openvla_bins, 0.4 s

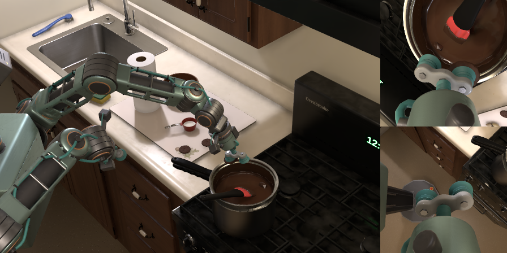R -209 80 1524, 8 22 97, 98 -19 -3, 40. L 149 102 1751, 49 74 46, -75 8 66, 0. Camera 1443, -7 -78 -63

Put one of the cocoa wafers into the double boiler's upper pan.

128 128 128 128 128 128 255 131 152 148 129 128 129 0
